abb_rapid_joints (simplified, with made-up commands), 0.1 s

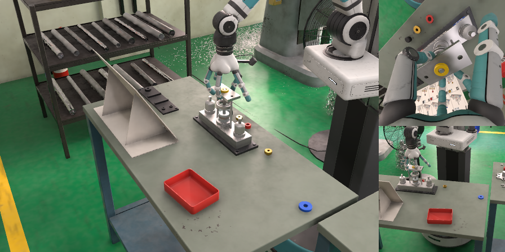R joints -3 19 115 0 45 -15, 532 28 180, 0 0 -100, 95 31 0, 57, tips 0 -37 146, 101 -33 139, 21 30 147, -20 30 146, -101 -33 139. Torso joints 752. Base. Camera 906 1274 857, -16 -83 -54, -98 21 -3
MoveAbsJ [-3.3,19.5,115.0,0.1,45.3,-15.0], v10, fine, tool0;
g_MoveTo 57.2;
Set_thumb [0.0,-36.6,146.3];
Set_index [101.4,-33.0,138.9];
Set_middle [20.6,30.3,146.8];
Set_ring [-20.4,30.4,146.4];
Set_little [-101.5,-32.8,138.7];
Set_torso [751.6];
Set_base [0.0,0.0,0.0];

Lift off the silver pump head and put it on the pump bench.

MoveAbsJ [-3.4,15.0,112.5,0.1,52.4,-14.8], v400, fine, tool0;
g_MoveTo 42.1;
Set_thumb [0.0,-22.5,141.2];
Set_index [99.1,-32.2,140.0];
Set_middle [15.2,19.1,143.0];
Set_ring [-16.5,20.3,142.4];
Set_little [-97.1,-31.4,141.4];
